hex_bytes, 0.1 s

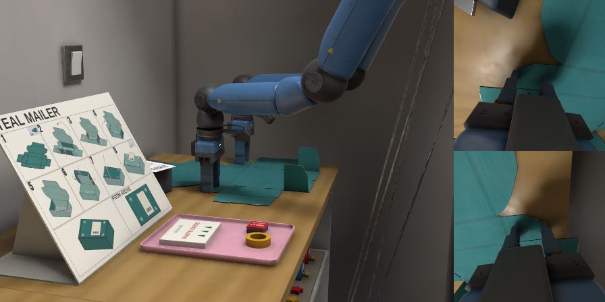R 49 387 1753, -2 100 -5, 28 5 96, 43. L -40 387 1443, 1 100 5, 28 -5 96, 44. Camera 401, 0 20 98, 100 0 0

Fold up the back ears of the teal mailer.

7FC8047E08387FA7F48DF7FF7FE7E17C98088008B5
